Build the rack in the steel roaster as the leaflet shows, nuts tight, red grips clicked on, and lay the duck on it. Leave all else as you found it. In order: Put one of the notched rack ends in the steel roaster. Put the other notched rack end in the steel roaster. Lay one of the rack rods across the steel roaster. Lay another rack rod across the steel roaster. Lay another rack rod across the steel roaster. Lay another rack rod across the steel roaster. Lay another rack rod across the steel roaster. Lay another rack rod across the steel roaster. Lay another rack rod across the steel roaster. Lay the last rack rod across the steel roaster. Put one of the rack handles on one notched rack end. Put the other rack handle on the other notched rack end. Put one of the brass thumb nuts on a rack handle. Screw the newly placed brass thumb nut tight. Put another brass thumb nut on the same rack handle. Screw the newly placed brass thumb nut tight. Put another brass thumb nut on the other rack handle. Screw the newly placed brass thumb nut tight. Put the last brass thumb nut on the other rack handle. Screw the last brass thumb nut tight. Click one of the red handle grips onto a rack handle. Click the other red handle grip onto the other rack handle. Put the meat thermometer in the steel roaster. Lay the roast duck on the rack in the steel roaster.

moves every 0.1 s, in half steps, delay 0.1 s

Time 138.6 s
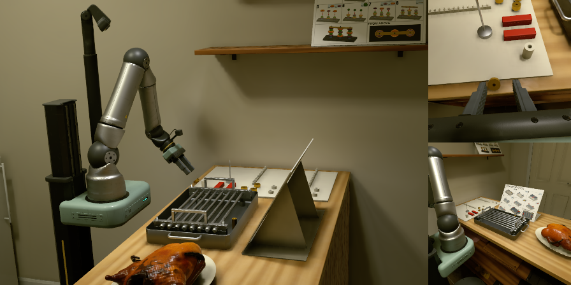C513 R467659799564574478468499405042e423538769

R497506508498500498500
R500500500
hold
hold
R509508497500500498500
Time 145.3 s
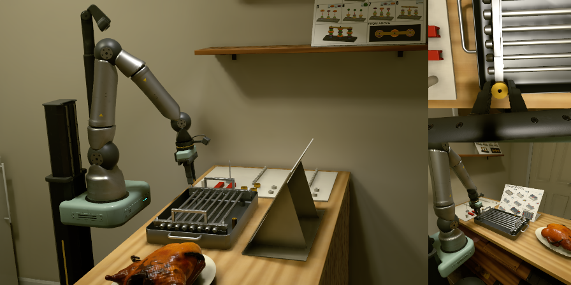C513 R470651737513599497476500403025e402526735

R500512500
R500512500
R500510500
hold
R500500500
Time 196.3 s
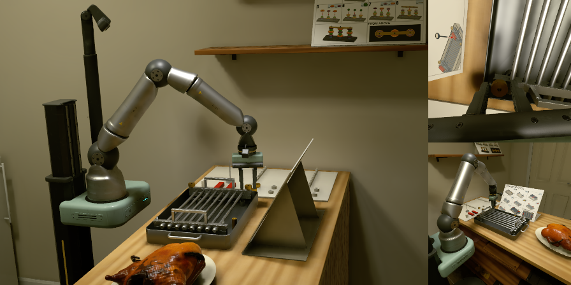C513 R522654721500600500400500504035e447545725

R500500500500394500500e497504467
R500500500500396500500
R500500500500396500500
R500502502500394500500
R500502500500394500500
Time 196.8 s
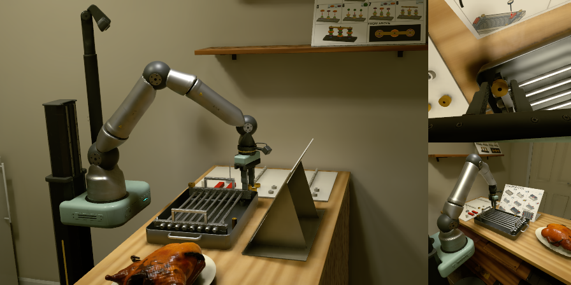C513 R522654721500600500453500412035e446546717

R500500498498396500500e498508463
R500500500498396500500
R500500500500394500500
R500500500500394500500
R498500500500396500500
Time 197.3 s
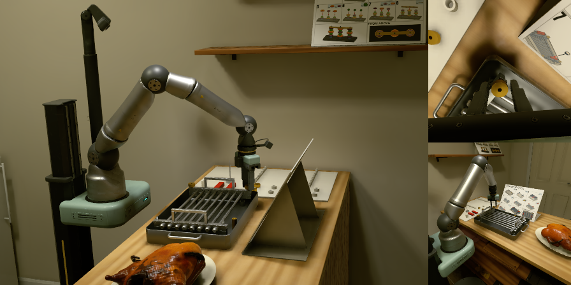C513 R522654721501600499550499414035e446549708

R500500500500396502500
R500500500500396500500
R500502500500394500500e498522459
R500500500500394500500
R502500500500396500500
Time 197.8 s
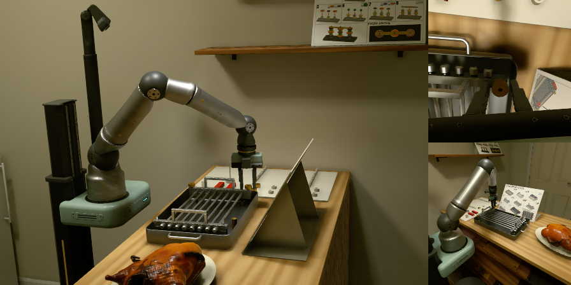C513 R522654721501600500600499497035e445553698

R500500500500396500500
R500500500500394500500
R500502500500398500500
R498500500500416500500e501526468
R500500500500438500465
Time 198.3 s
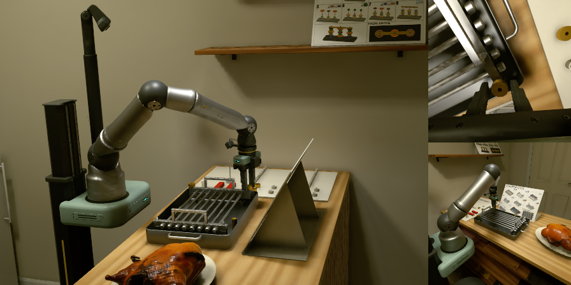C513 R522654721500600500558499582035e445560689

R500502500500466500500
R500504502500494500500
R500504500500524500500
R500504500500550500500
R500504500500578500500
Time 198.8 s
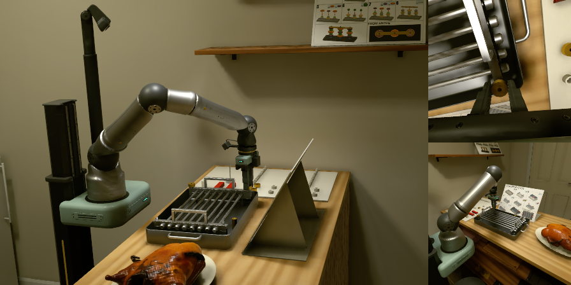C513 R522654721500600500546500589026e446562686

R500504500500598500500
R500502500500606500500
R500502500500608500500e499476532
R500502500500608500500
R500502500500608500500
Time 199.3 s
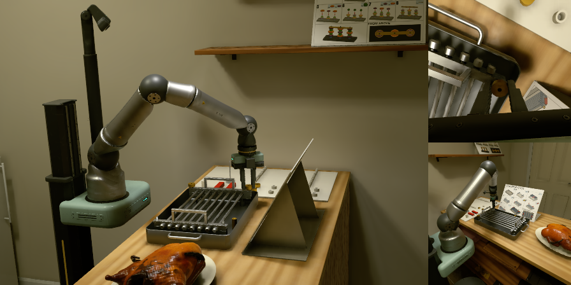C513 R522654721500600500599500511026e445555694

R500502500498608500500
R500502500498606500500
R500502500498606498500
R500502500500606498500e499486530
R498502500500604500500
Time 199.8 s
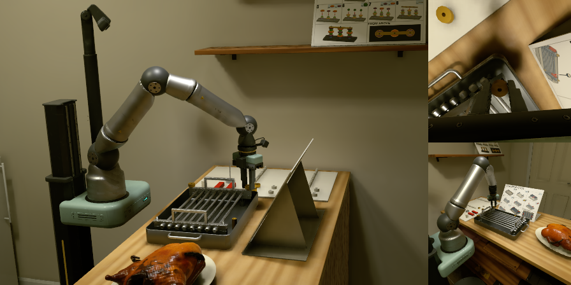C513 R522654721500600500561500421026e446550705

R498502500500606500500
R500502500498606500500
R500502500500604500500
R498502500500604500500
R498502500500606500500
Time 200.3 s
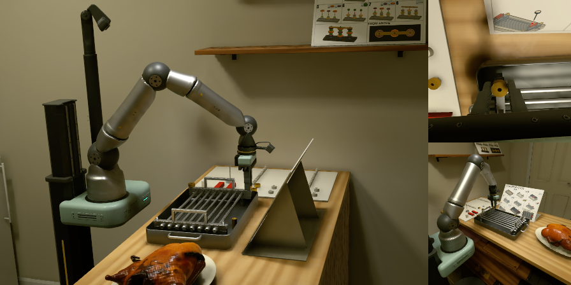C513 R522654721500600500465500406026e446547714

R500502500500606500500e502496527
R500502500500606500500
R500502500500606500500
R500502500500604500500
R500500500500606500500
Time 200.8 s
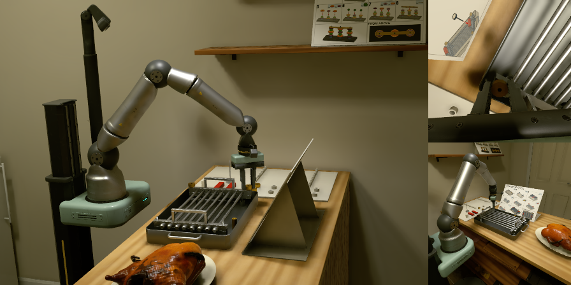C513 R522654721500600500402500481026e447546722

R500500502500606500500
R500500502500604500500
R500500500500604500500e502500523
R500500500500606500500
R500500500500602500500
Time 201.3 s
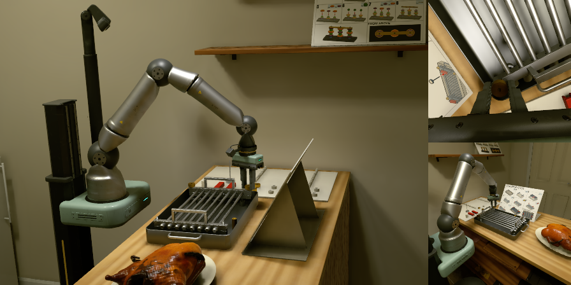C513 R522654721500600500432499573026e448545730

R500500500500584500500
R500500500500564500500
R500500500500534500500
R500500500500510500500
hold
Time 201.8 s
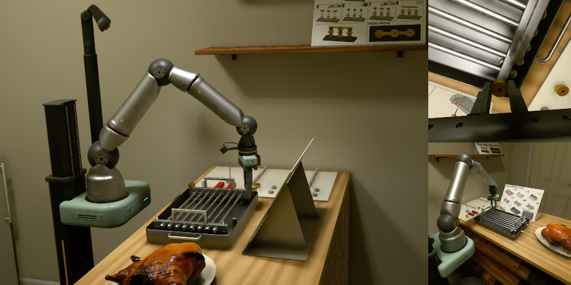C513 R522654721500600500485499599026e448546736

hold
R500500500500500500510
R500500500500500500509
hold
hold
R500500500500486500500
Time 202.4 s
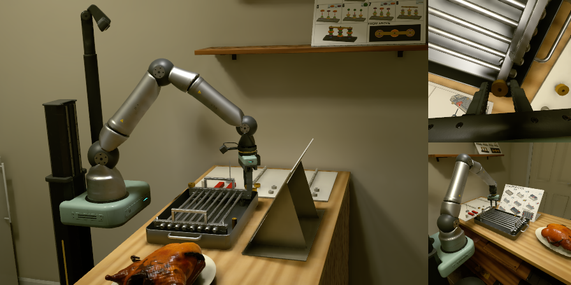C513 R522654721500600501485499599035e448546736

R500500500500462500500
R500500500500436500500
R500500502500412500500
R500500500500400500500
R500500500500396500500e495500465
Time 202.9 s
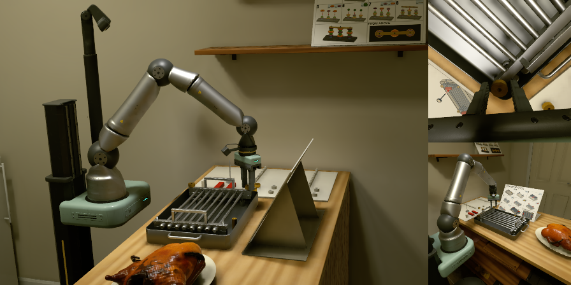C513 R522654721499600500442499581035e448545733

R500500500500394500500
R500500498500396500500
R500500500500396500500
R500500500500394500500
R500500500500394500500
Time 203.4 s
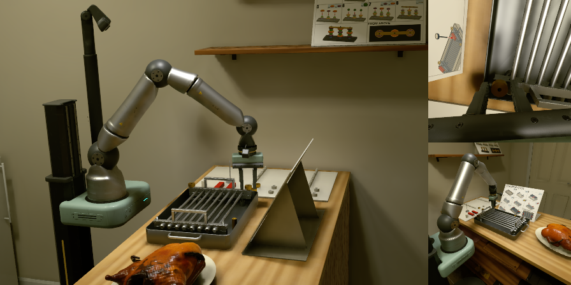C513 R522654721499600500400499494035e447546724

R500500500500396500500
R500502500500396500500
R500502500500394500500e498506463
R500500500500394502500
R500500500500396502500
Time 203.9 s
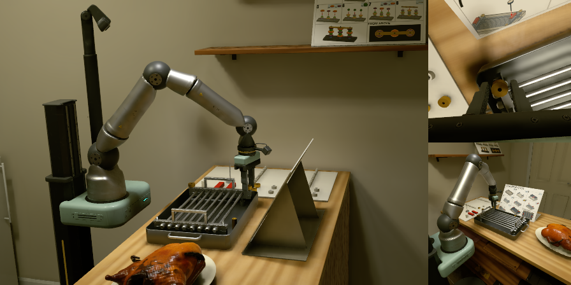C513 R522655721500600499453500412035e446547716

R500500502500396500500
R500500500500394500500
R500500500500394500500
R500500500500396500500e498514461
R498500500500396500500
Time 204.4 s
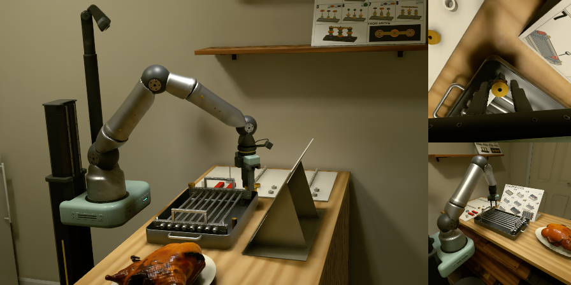C513 R522654721500600499550499414035e446549707

R500502498500394500500
R500502500500394500500
R500500500500396500500
R500500500500396500500
R500500500500394500500e500526460
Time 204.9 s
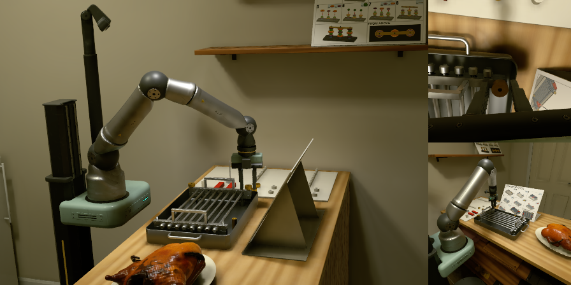C513 R522655721501600500600499497035e445554697

R500500500500394500500
R500500500500396500500
R500500500500406500500
R500500500500424500500
R500500500500452500500
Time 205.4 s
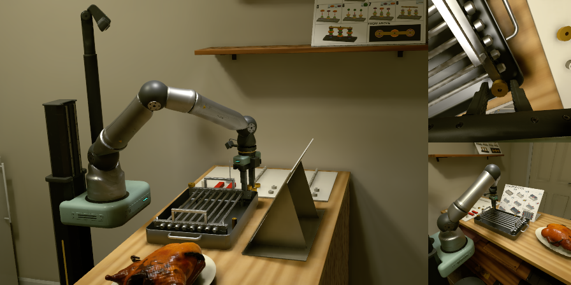C513 R522654721500600501558499582035e445560687

R500500502500480500500
hold
R500502500
R500502500500500500465
R500502500
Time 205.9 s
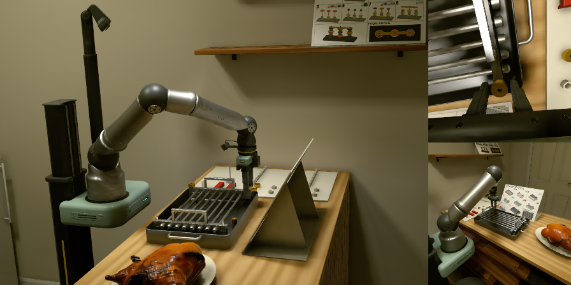C513 R522654721500600501538499592035e446562686

hold
hold
R500502500500514500500
R500502500500538500500e499494506
R500502500500564500500
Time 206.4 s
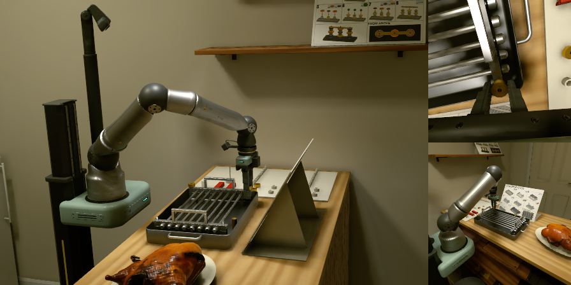C513 R522655721500600501546499589026e446562686

R500502500500588500500
R500502500500602500500
R500502500500606500500
R500502500500606500500
R500500500500604500500e501480533
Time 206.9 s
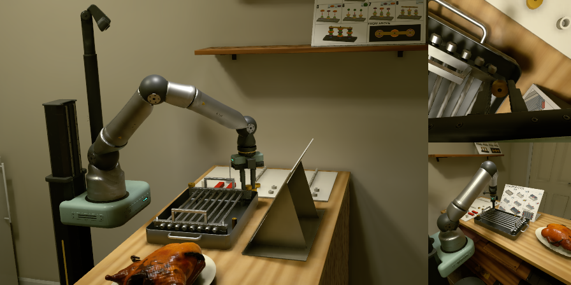C513 R522655721500600500598499520026e445556694

R500500500500604500500
R500500500500606500500
R500500500498606500500
R500500500498606500500
R500500500500604500500
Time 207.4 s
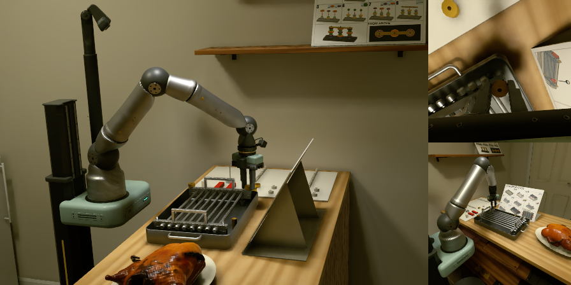C513 R522655721500600500569500427026e446550704

R498500500500604500500e500490528
R498500500500606500500
R498500500500606500500
R498500500498604500500
R498500500498606500500
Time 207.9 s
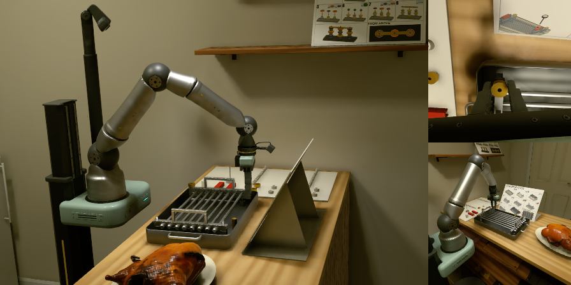C513 R522655721500600500474500403026e446547713

R498500500500606500500
R498500500500604500500
R500500500500604500500e502498525
R500500500500606500500
R500500500500606500500
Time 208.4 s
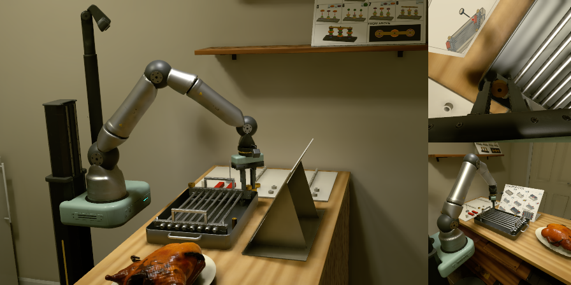C513 R522655721500600500408500461026e447546722

R500500502500604500500
R500500502500606500500
R500500500500606500500
R500500500500604500500
R500500500500604500500e502498523
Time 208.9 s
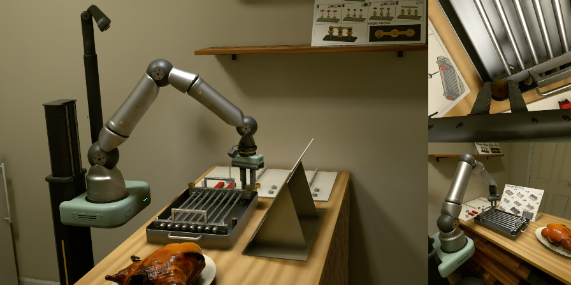C513 R522655721499600500425499566026e448546730

R500498500500594500500
R500498500500576500500
R500498500500550500500
R500498500500522500500
hold
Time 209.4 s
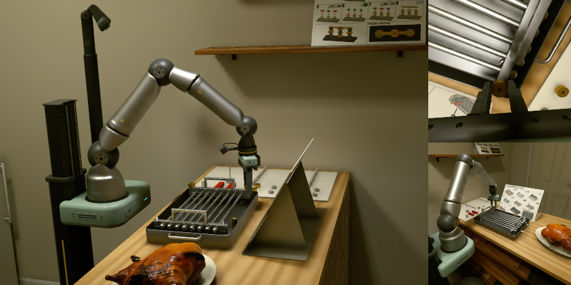C513 R522655721500600501485499599026e448546736

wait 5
R500496500
hold
hold
R500498500
R500498500500500500510
hold
hold
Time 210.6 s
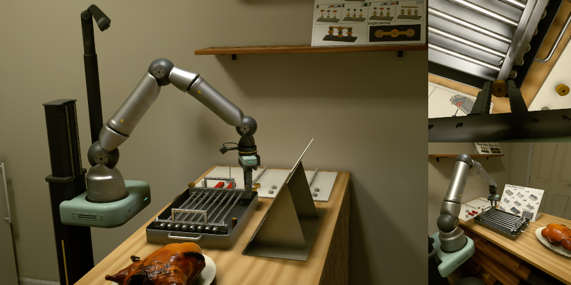C513 R522655721500600500485500599031e448545736

hold
R500500500500486500500
R500500500500462500500
R500500500500436500500
R500500502500412500500
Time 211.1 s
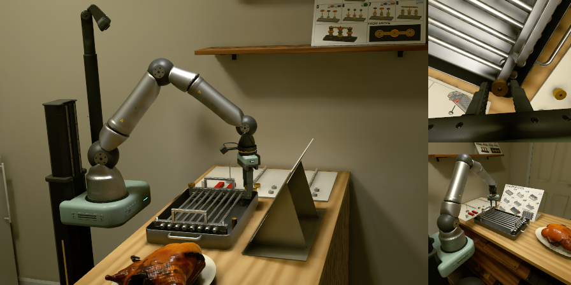C513 R522654721500600500472500596036e448545735

R500500500500400500500
R500500498500396500500
R500500500500394500500
R500500500500394500500e497502465
R498500500500396500500
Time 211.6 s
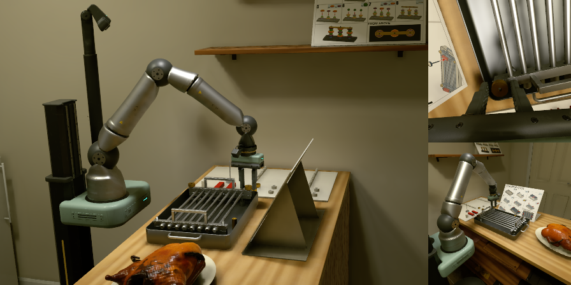C513 R522654721500600500410500543036e447545728

R498500500500396500500
R500500500500394500500
R500502500500394502500
R500502500500396502500
R502500500500396500500
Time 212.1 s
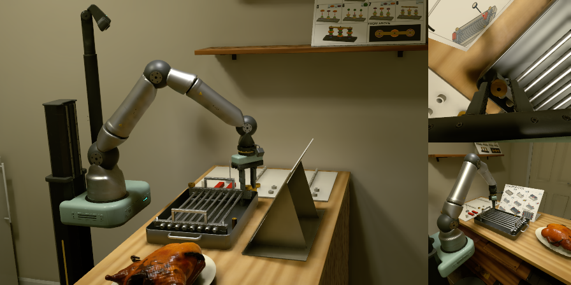C513 R522654721499600500422499438036e447546720

R500500498500394500500e496508463
R500500500500394500500
R500500500500396500500
R500500502500396500500
R500500500500394500500
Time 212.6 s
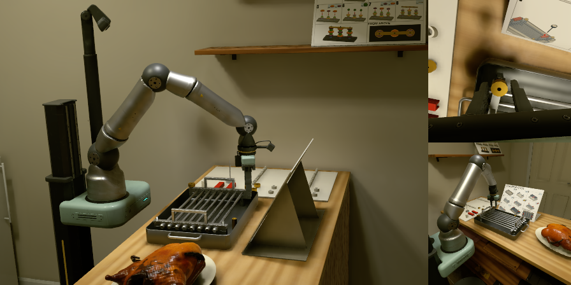C513 R522654721500600499502499400036e446548711

R500500500500394500500
R500502500500396500500e498516461
R500502500500394500500
R500500500500394500500
R500500502500396500500
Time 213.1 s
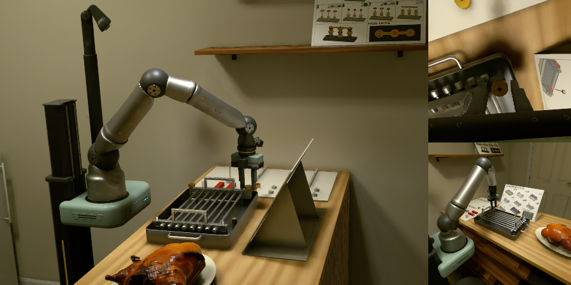C513 R522655721501600500591499458036e445552701

R500500500500396500500
R500500498500394500500e500526460
R500500500500394500500
R500500500500396500500
R500500500500406500500
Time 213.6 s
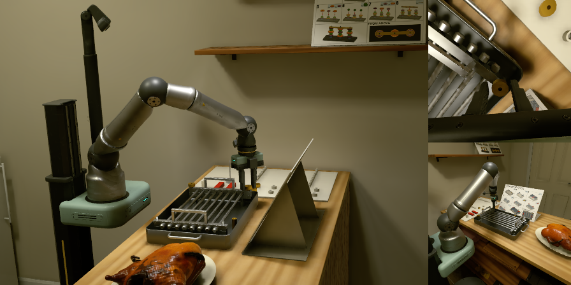C513 R522654721500600500589499546036e445558691

R500502500500426500500
R500502500500452500500
R500500502500478500500
hold
hold
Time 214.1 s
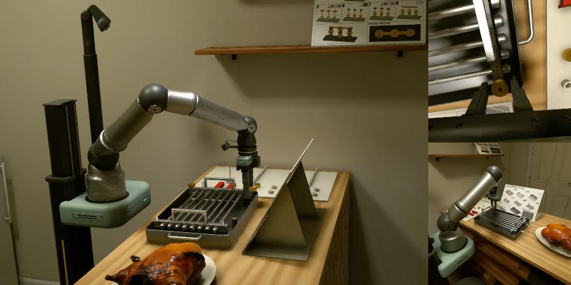C513 R522654721500600501538499592036e446562686

R500500500500502500464
R500502500
hold
hold
R500502500500514500500
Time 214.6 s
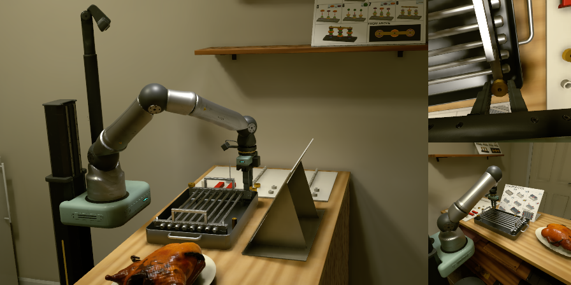C513 R522654721500600500539500592026e446562686

R500502500500536500500e499494506
R500502500500564500500
R500502500500588500500
R500502500500602500500
R500502500500606500500
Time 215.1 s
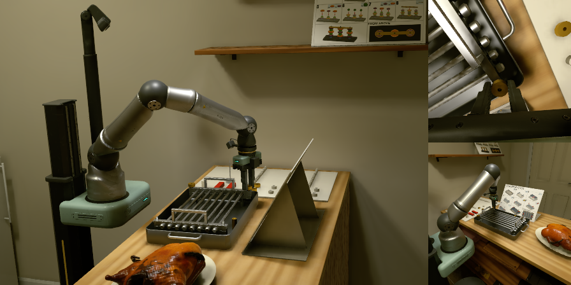C513 R522654721500600501576499565026e445559690

R500502500500606500500e499478532
R500502500500604500500
R500502500500606500500
R500502500498606500500
R498502500498604500500
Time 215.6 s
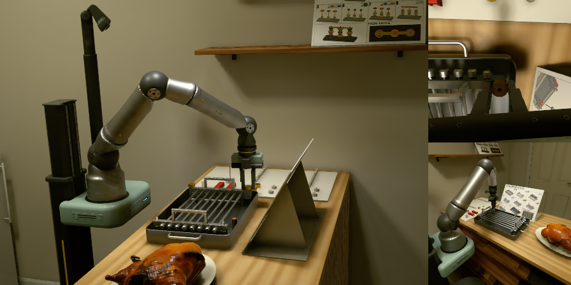C513 R522655721500600500595500470026e445552700

R498502498500604500500
R498502498500606500500e502488529
R498500500500606500500
R498500500500606500500
R498500500498606500500
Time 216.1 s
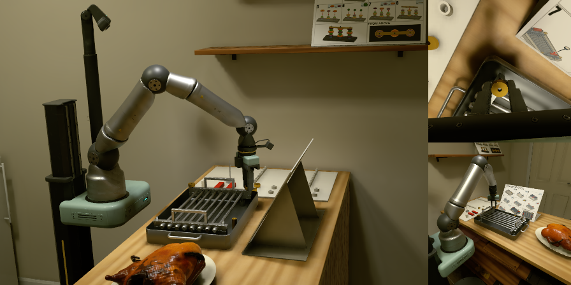C513 R522655721500600500525500403026e446548709

R498500500498604502500
R498500500500604500500
R498500500500606500500
R498500500500606500500e502498525
R498500500500604500500
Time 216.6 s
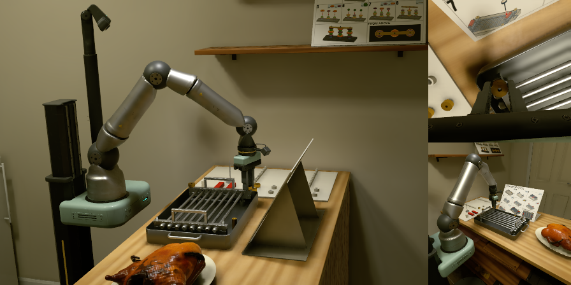C513 R522655721500600500430500428026e447546719

R498500500500604500500
R500500502500606500500
R500500502500606500500
R500500502500604500500
R500500500500604500500
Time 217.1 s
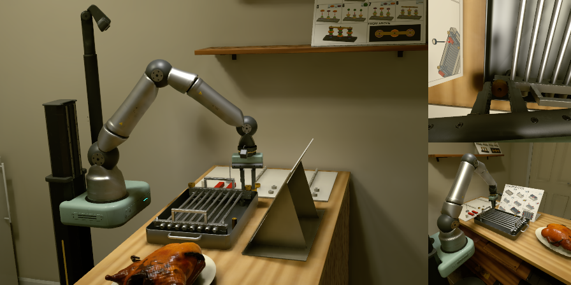C513 R522655721499600500402499522026e447546727

R500500500500606500500
R500500500500606500500
R500500500500594500500e501500518
R500500500500574500500
R500500500500548500500
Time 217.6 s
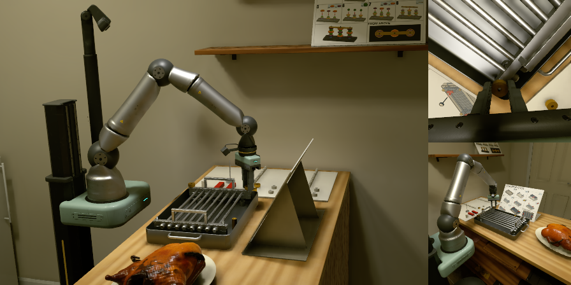C513 R522655721499600501464499593026e448546734

R500500500500522500500
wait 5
R500502500
hold
hold
R500502500500500500510
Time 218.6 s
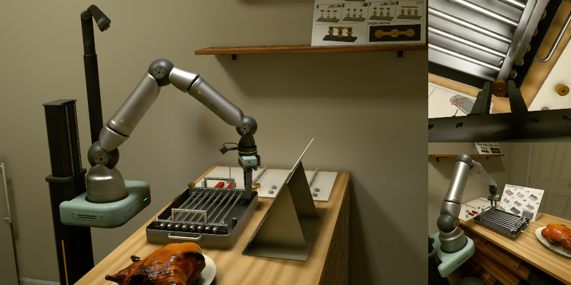C513 R522655721500600501485499599026e448546735

hold
hold
hold
R500500500500486500500
R500500500500462500500
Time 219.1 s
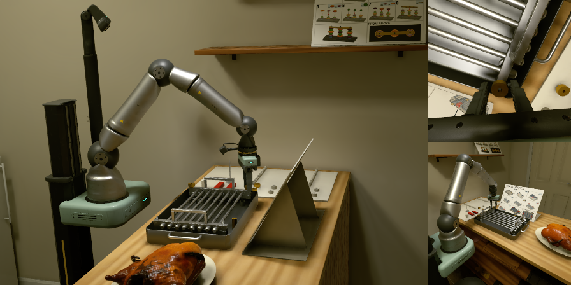C513 R522655721499600501484499599036e448546735

R500498500500436500500
R500498500500412498500
R500500500500400498500
R500500500500396500500
R500500500500394500500
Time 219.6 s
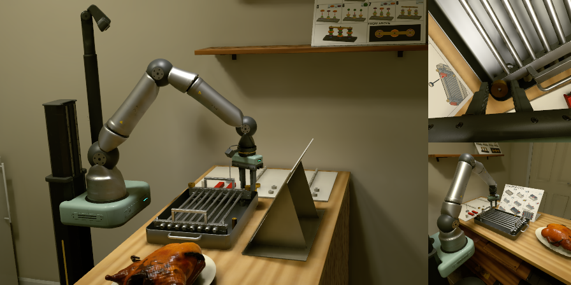C513 R522655721500600500421500561036e448545731

R500500500500394500500
R500500500500396500500e497502467
R500500500500396500500
R500500498500396500500
R500500500498394500500
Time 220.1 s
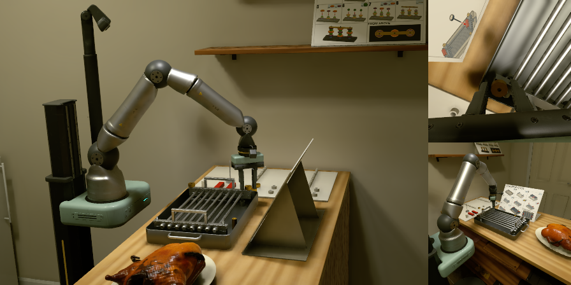C513 R522655721500600500407500465036e447546722

R500502500500394500500
R500502500500396500500
R500500500500396500500e498508463
R500500500500394500500
R500500498500394500500
